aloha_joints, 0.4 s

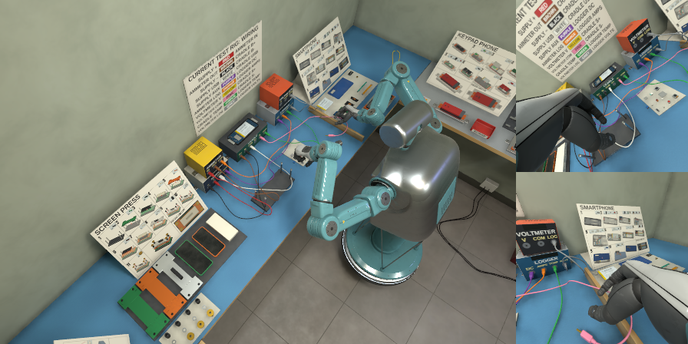R joints 131 30 -95 138 -122 103 -13, 530 -84 99, 48 42 -77, 65 -76 0, 12, tips 15 27 125, 15 66 126, 6 43 74. L joints 154 73 -86 123 -83 98 -125, 469 309 224, 0 -3 -100, -100 -6 0, 11, tips 15 -28 125, 15 -66 125, 6 -43 74. Torso joints 91. Base. Camera 76 1067 1474, 35 -40 -85, -77 -64 -1
[2.694, 1.266, -1.495, 2.143, -1.452, 1.713, -2.184, 0.12, 0.015, -0.028, 0.125, 0.015, -0.066, 0.125, 0.006, -0.043, 0.074, 2.280, 0.524, -1.651, 2.404, -2.125, 1.806, -0.230, 0.13, 0.015, 0.027, 0.125, 0.015, 0.066, 0.126, 0.006, 0.043, 0.074, 0.091, 0.000, 0.000, 0.000]

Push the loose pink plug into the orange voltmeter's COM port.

[2.693, 1.268, -1.496, 2.144, -1.454, 1.712, -2.185, 0.12, 0.014, -0.028, 0.124, 0.015, -0.065, 0.125, 0.006, -0.043, 0.074, 2.297, 0.481, -1.705, 2.401, -2.124, 1.803, -0.157, 0.11, 0.015, 0.028, 0.125, 0.015, 0.066, 0.126, 0.006, 0.043, 0.074, 0.092, 0.000, 0.000, 0.000]
